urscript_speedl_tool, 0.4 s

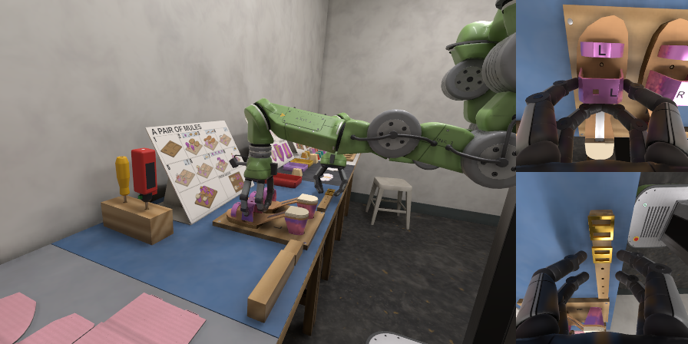R 279 315 932, -11 96 -25, 91 0 -41, 42, tips 18 -29 147, 18 29 147, -18 29 147, -18 -29 147. L 13 289 687, 1 100 -1, 41 0 91, 56, tips 18 34 146, 18 -38 146, -18 -5 140, -18 5 140. Base. Camera 347, 1 26 97, 100 -4 0

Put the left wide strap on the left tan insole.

speedl(in_tool([0.000, 0.001, 0.000, 0.00, 0.00, 0.00]), a=5) # right
rq_move(168) # right
set_thumb([0.000, 0.000, 0.000]) # right
set_index([0.000, 0.000, 0.000]) # right
set_middle([0.000, 0.000, 0.000]) # right
set_ring([0.000, 0.000, 0.000]) # right
speedl(in_tool([-0.005, 0.001, 0.026, 0.00, 0.00, 0.00]), a=5) # left
rq_move(171) # left
set_thumb([0.000, 0.000, 0.000]) # left
set_index([0.000, 0.000, 0.000]) # left
set_middle([0.000, 0.000, 0.000]) # left
set_ring([0.000, 0.000, 0.000]) # left
set_base([0.000, 0.000, 0.000])
